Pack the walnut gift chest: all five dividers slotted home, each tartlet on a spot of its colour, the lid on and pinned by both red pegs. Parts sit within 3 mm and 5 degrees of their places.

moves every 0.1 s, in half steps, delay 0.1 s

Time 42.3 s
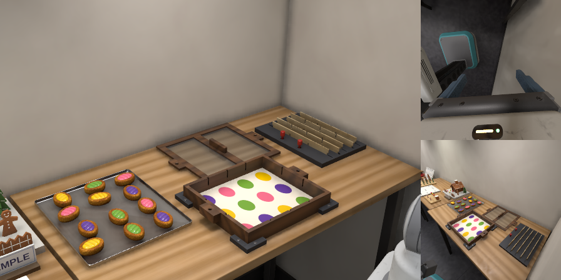C527 R676662546501600500562499579110e626556483

hold
B503500501
B511500505
B521500511
B531501519
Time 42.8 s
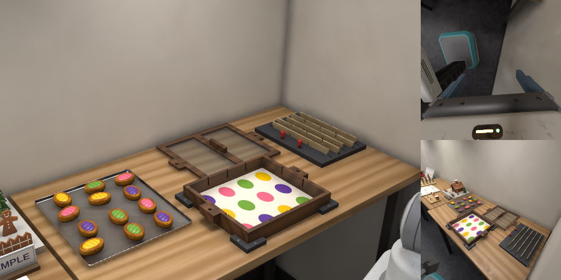C527 R674662548500600500562499579110e625556484

B539501525
R496500501 B545501529
B549501534
B551501536
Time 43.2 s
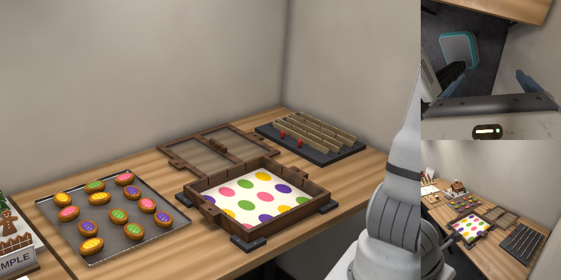C527 R654662561500600500558499582110e610556493

B550501537
B547501537
B540502535
B532502530
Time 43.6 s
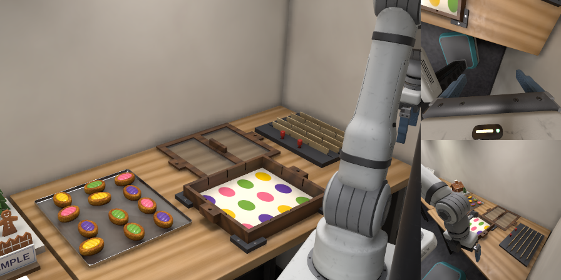C527 R629662576501600500552499585110e590556505

B522502523
B511503514
R504500499 B504503510
B501504513
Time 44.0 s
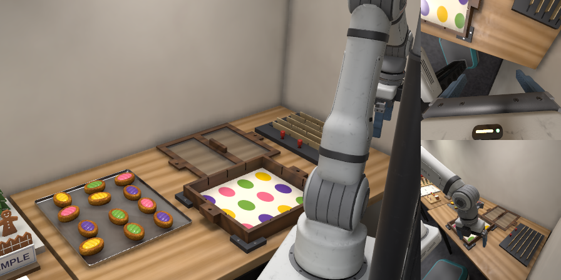C527 R618662582501600500548499588110e580556511

B502504522
B503504532
B504503543
R498500501 B504503554
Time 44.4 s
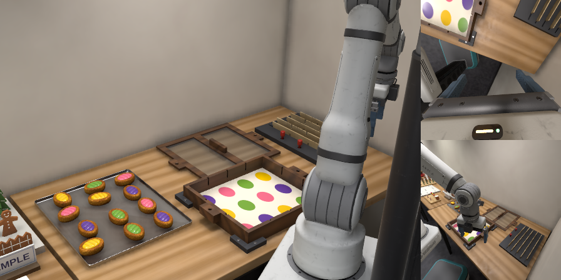C527 R612662584501600500544499590110e578556511

B505503564
B506503574
B507502583
B507502590
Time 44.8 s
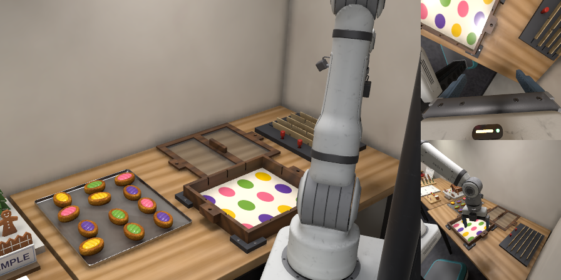C527 R594662588500600500531499595110e571556511

B507501597
R500500500 B507500605
B508501611
B508499614
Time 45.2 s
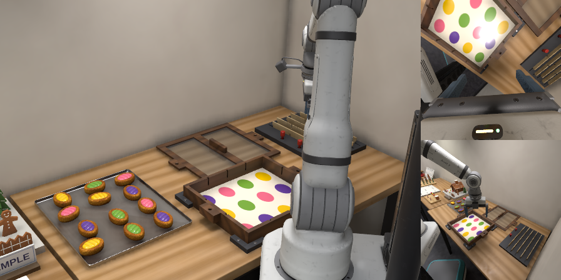C527 R567662590500600500510500599110e560556510

R500500500500498500500 B507497616
B508499617
B509500616
B505495607
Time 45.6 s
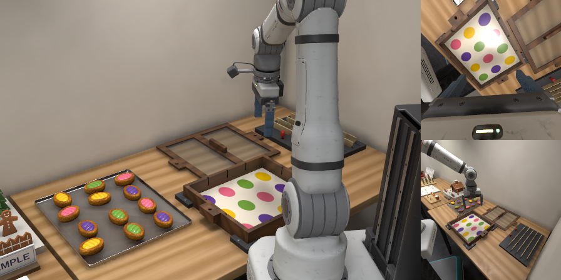C527 R534662583500600500484500599110e549556505

B505496601
B508501589
B507498583
B507495578
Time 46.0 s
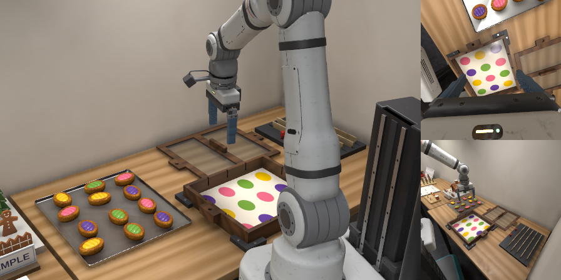C527 R509661571500600501462499592110e541556499

B508498572
R497496491 B506497565
B503494555
R505504513498502501500 B503496544
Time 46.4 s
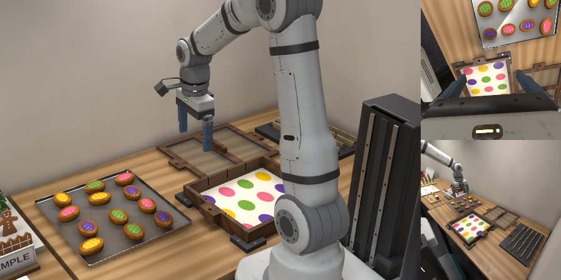C527 R493661561500600501448499585110e535556493

B503497534
B501496522
B498496512
R502502506 B493496503
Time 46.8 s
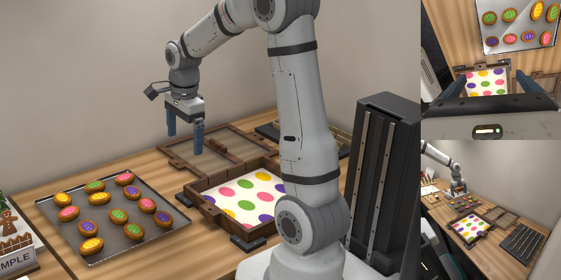C527 R488662558500600500443500582110e534556491

B485496493
B477496482
B470497470
B465499458
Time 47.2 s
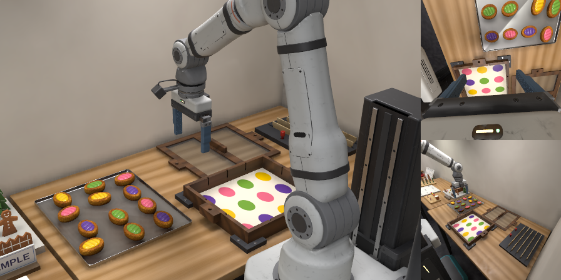C527 R493662562500600500443500582110e539556495

R502500499 B460500449
B455501443
B452502440
B450503437
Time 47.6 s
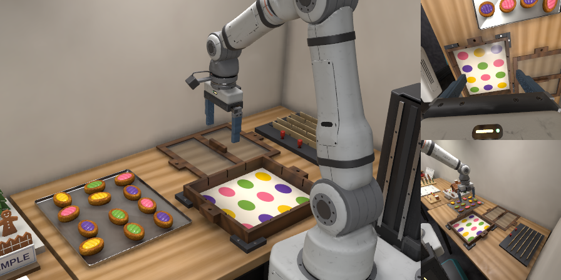C527 R515662577500600500449500586110e554556506

R501500502 B449505437
B450506440
B452507444
R497500499 B455508451
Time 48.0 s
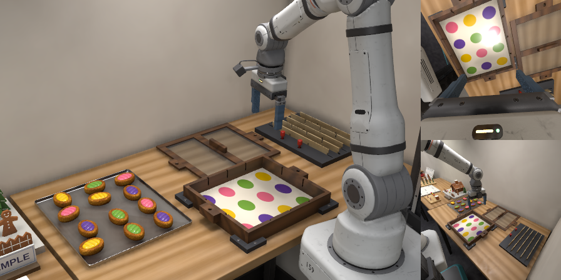C527 R546662596500600500460500592110e575556520

B458509460
B464509470
R497500499 B470509481
B477510494
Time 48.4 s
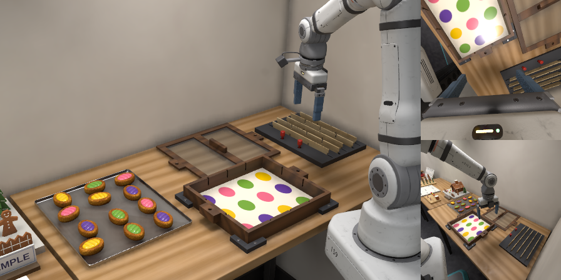C527 R575662609500600500472500596110e595556531

R497500497 B484511503
B491511506
hold
hold
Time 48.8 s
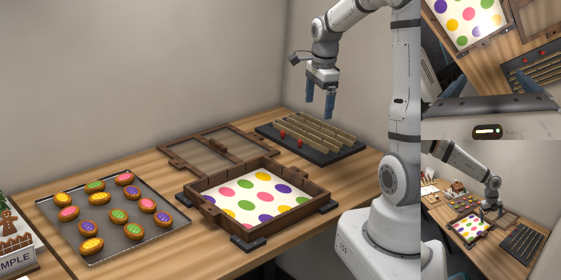C527 R581662611500600500473500596110e602556534

hold
hold
R501502502500502500460 B500500500
R502508512500510500460
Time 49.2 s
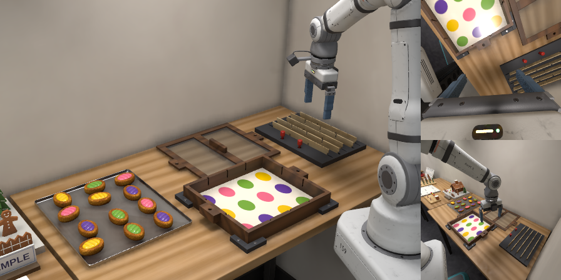C527 R580662611500600500473500596110e602556534

R498518526500520500460
R506532549500530500460
R510544566500536500460
R506548572500538500460
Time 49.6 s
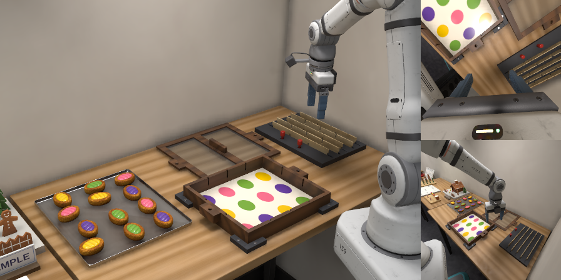C527 R581667619500600500490500600076e600558540

R506548572500540500460
R509548573500540500460
R509550573500538500468
R507550574502538499500
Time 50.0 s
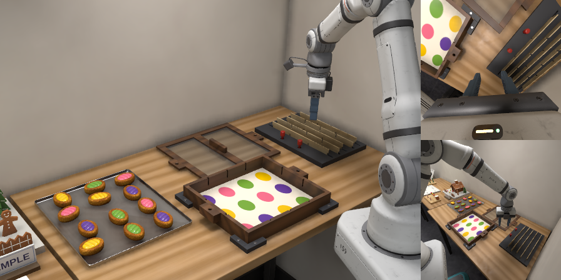C527 R583678635500600500520500598040e599566557

R506548572502538499500
R508546571500538500500
R509548573500538500500
R509550573502538499500
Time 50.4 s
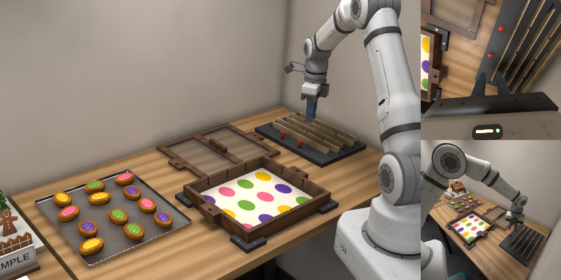C527 R585688651500600499547501588022e598578572

R506550572502538499500
R506548566500538500500
R506546559500538500500
R505534545502530499500
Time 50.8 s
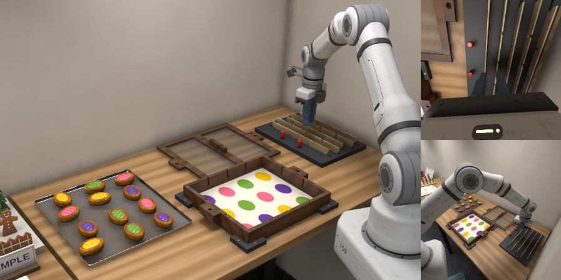C527 R586699666500600499571501571022e598592585

R503522527502522499500
R500508513
hold
hold
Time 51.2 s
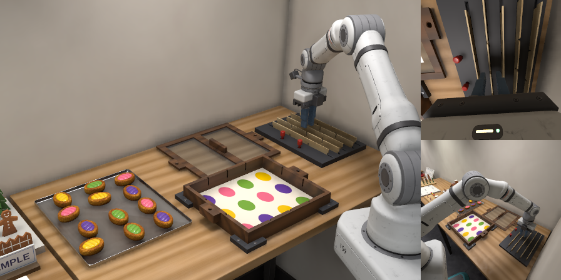C527 R587704671500600500580500560022e598600590

R499500498
R499502498
R499514498
R501528496503502501500
R501534496
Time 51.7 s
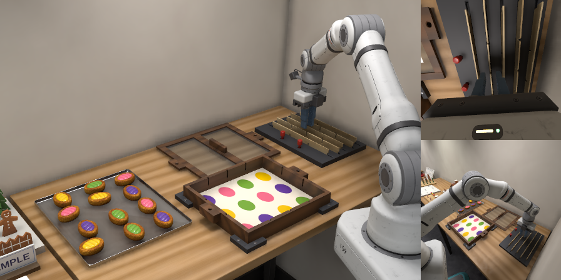C527 R587705671500600500580500561022e597600591

R501530497
R500526500
R500520500
R500512500
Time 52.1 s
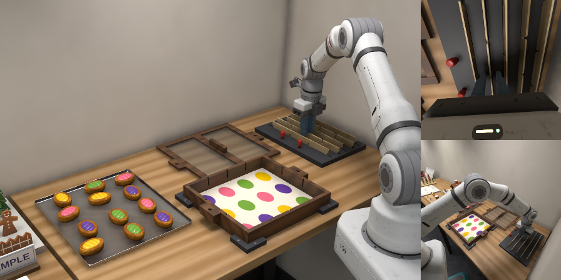C527 R587712670500600501580500560022e597602592

hold
hold
R500498500500500500478
hold
hold
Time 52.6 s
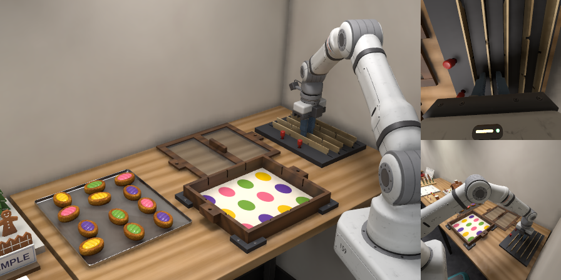C527 R587713670500600501580500560022e597603592

hold
hold
hold
R498498501
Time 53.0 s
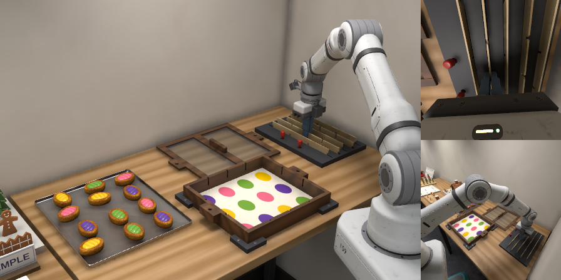C527 R587713670500600501580500560003e597603592

R498490501
R500480500
R501468497
R501462497
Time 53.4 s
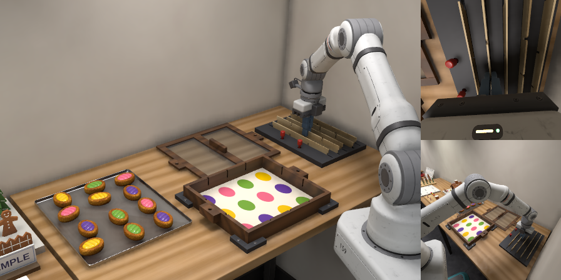C527 R587711671500600501580500560002e597602592

R500454500
R497452497500502500500
R488456472499510498500
R477464447499520498500
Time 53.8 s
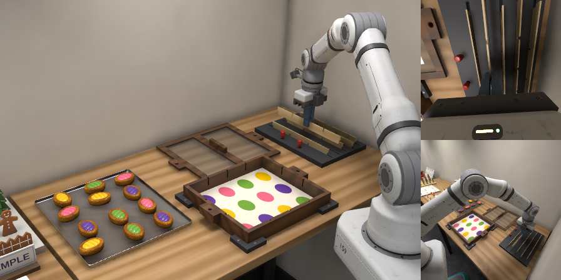C527 R587702670500600501580500559002e598597589

R470474426500528500500
R467484416498534501500
R463490413498536501500
R463492413498536501500
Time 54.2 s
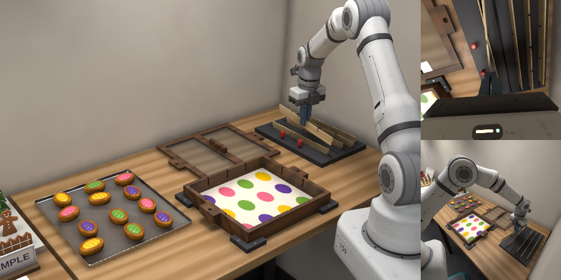C527 R581696656500600501591499542002e595585579

R463494413498536501500
R464494415500538500500
R464496415500538500500
R465498413498536501500
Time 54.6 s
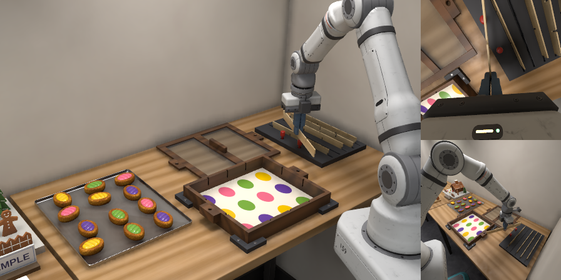C527 R572694637500600501599500515002e592575568

R465500413498536501500
R463500413498536501500
R463500413498536501500
R463500413500538500500
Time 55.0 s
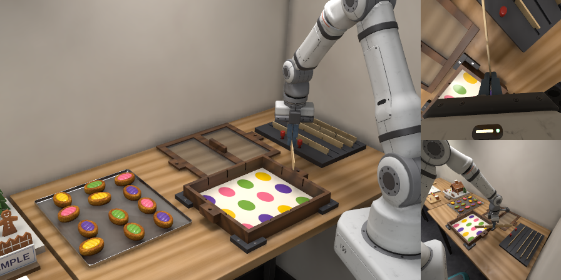C527 R564694618500600501599500488002e589569557

R463502413500538500500
R465504413498536501500
R466504414498536501500
R464506415498536501500
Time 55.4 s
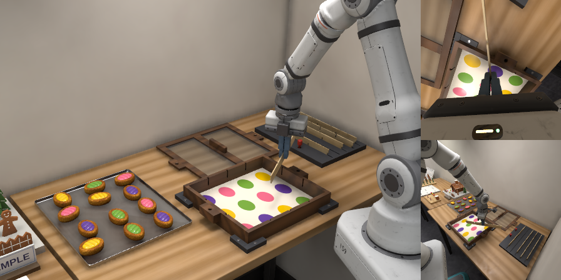C527 R556695599500600501592500461002e586564547

R463508413500538500500
R464508415500538500500
R467510418498536501500
R471512428498536501500
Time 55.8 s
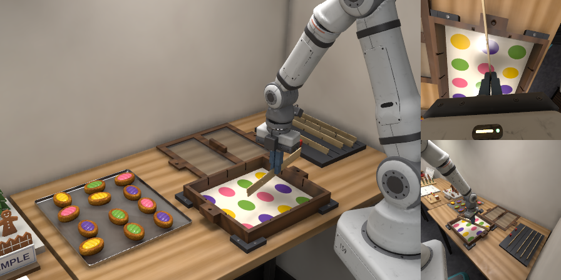C527 R548696580500600501577500437002e582561538

R478512448498530501500
R487510469500520500500
R495506487500510500500
hold
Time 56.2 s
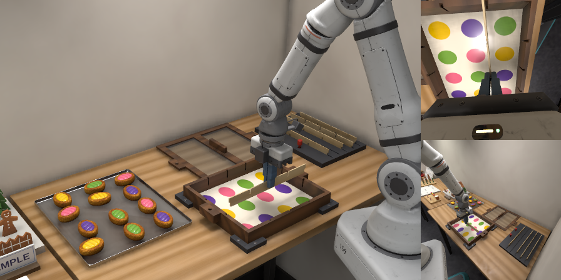C527 R543699568500600500562500422002e579561534

hold
R500500500
hold
R500506500
R498516501501500502500
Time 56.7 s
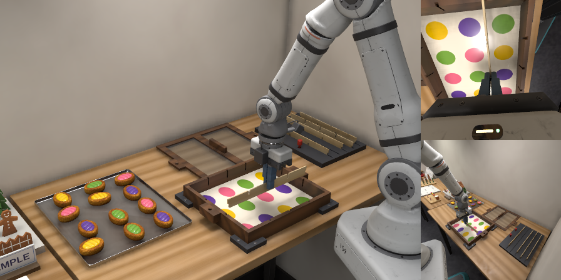C527 R543699568500600500561500421002e579561534

R496522501
R498520501
R500518500
R500518500
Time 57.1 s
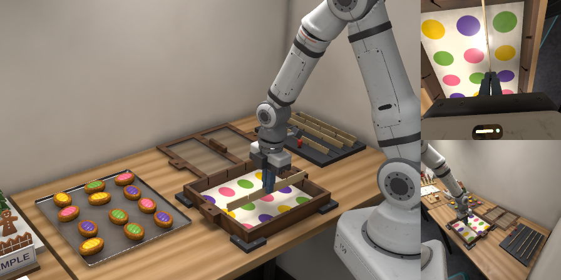C527 R543703568499600500561501421002e576563537

R500522500
R500526500
R500526500
R500526500
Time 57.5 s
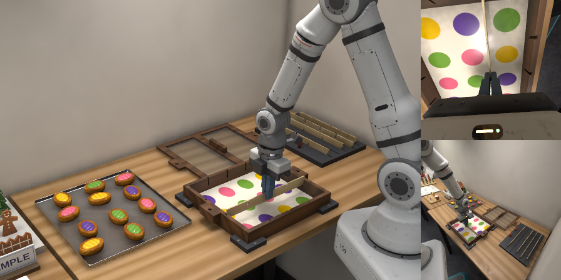C527 R543708568499600500561501421002e573565540

R500522500
R500518500
R502512499
R500506500
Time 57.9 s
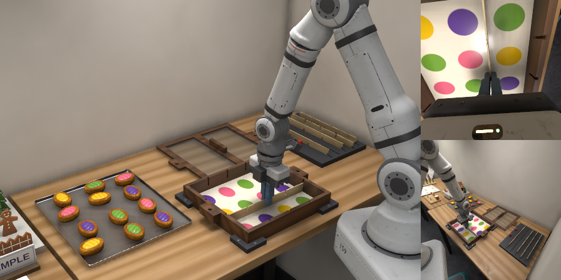C527 R543713568499600501561501421002e569568543

hold
hold
R500502500500500500520
hold
hold
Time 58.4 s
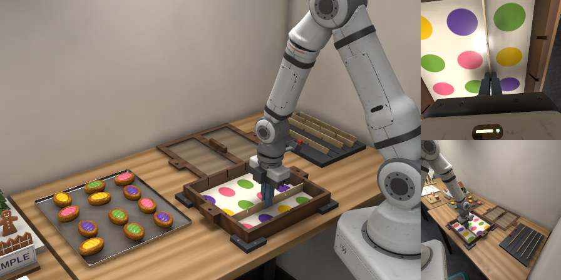C527 R543713568499600501561501421004e569568543

hold
hold
hold
R500492500
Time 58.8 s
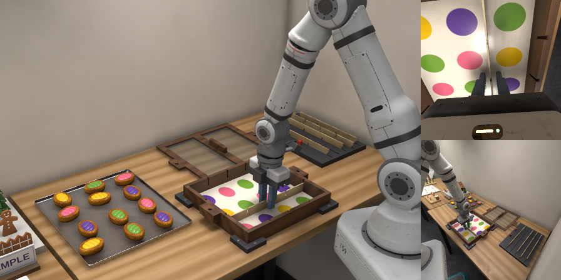C527 R543714568499600501561501421022e569569543

R500480500
R500466500
R500456500
R507454514500496500500
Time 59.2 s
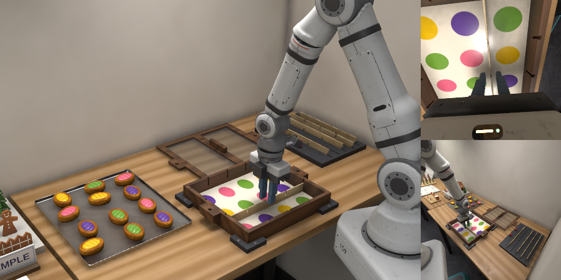C527 R543708568499600501561501421022e572566541

R521460541500486500500
R534470568500476500500
R543480587500468500500
R546486596500464500500
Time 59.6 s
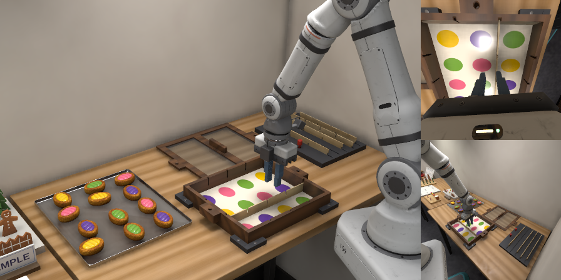C527 R548700578499600501571501429022e579563539

R549490597499462498500
R549494597501462497500
R549496597502462499500
R549498597500464500500
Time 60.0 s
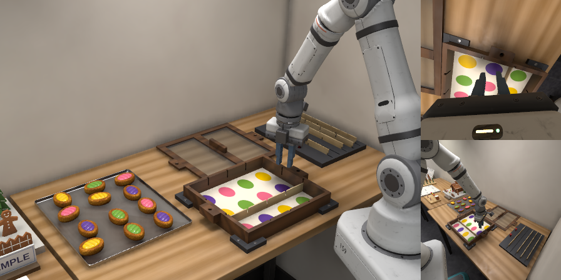C527 R559698599500600500588501452022e585565549

R549500597500464500500
R549500597502462499500
R547500598502462499500
R546502596502464499500
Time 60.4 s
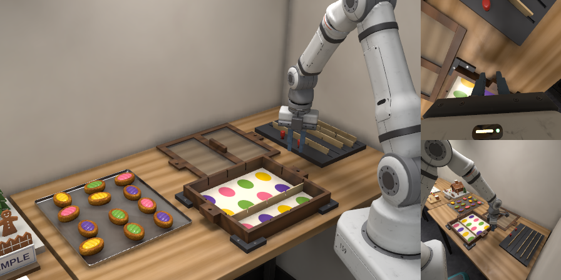C527 R570698621499600500598501478022e590570560

R548502595502464499500
R549502597502462499500
R547504598502462499500
R546506596502464499500
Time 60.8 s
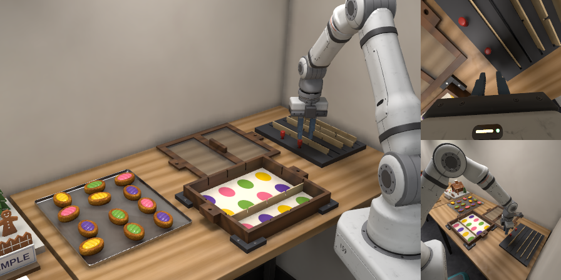C527 R581699642499600500600500506022e595578571

R548506595502464499500
R549508597500464500500
R547510598500464500500
R544512590502464499500
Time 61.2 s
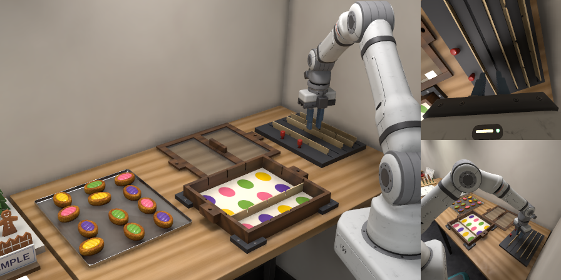C527 R591701663499600500594501533022e600590584

R540512579502462499500
R530512562502466499500
R518512540502476499500
R509506520502486499500
